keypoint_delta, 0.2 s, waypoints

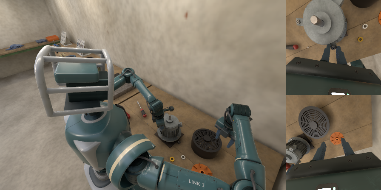R 347 617 372, -1 100 1, 51 1 -86, 50. L 59 695 551, 16 98 12, 6 12 -99, 20. Base. Camera 869, -6 61 79, 100 10 0

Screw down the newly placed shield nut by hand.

R500500500 L499500500522496506482504494 B500500500
